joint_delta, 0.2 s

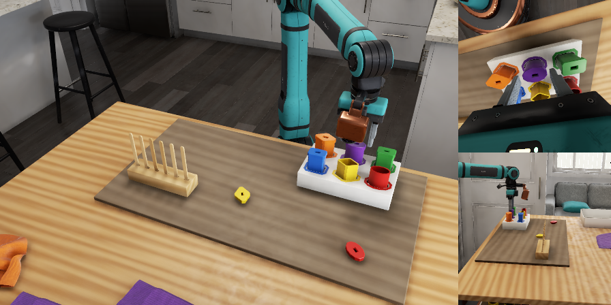R joints -50 -14 109 0 85 37, 356 347 1001, 0 0 -100, -22 98 0, 59. Camera 1287 686 1652, -62 -52 -59, -62 78 -4

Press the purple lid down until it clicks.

R499500497500503501500
